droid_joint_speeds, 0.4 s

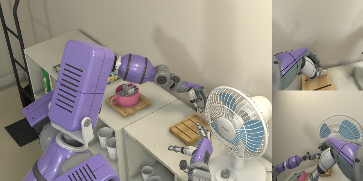R joints 43 52 10 131 -76 46 -133, 426 -132 1180, -5 98 -20, 95 10 28, 96, tips 15 -12 123, 21 106 124, 4 106 125, -13 107 122. L joints -44 140 57 78 -71 21 -127, 694 140 1008, 10 -62 -78, -99 -15 0, 11, tips 15 -34 125, 24 -60 125, 6 -60 125, -10 -41 66. Torso joints 402. Camera -196 -1050 2168, 36 73 -58, 88 -48 -5

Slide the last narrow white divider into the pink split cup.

[0.00, 0.00, 0.00, 0.00, 0.00, 0.00, 0.00, 0.00, 0.000, 0.000, 0.000, 0.000, 0.000, 0.000, 0.000, 0.000, 0.000, 0.000, 0.000, 0.000, -0.01, 0.00, 0.00, -0.01, 0.00, -0.01, -0.01, 0.94, 0.000, -0.010, 0.000, 0.000, 0.008, 0.000, 0.000, 0.008, 0.000, 0.000, 0.000, 0.000, 0.000]
